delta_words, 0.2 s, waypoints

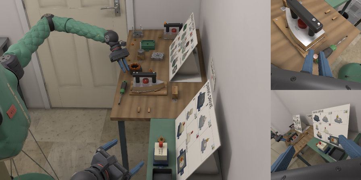R -70 833 759, 58 22 78, 73 27 -63, 110. L -110 1051 1615, 38 71 -59, -84 -1 -54, 13. Base. Camera 1151, -3 60 80, 100 5 0

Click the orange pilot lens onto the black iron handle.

R right 0 L right 11 up 41 near 13 ccw 13 tipright 1 close 13 B500500500
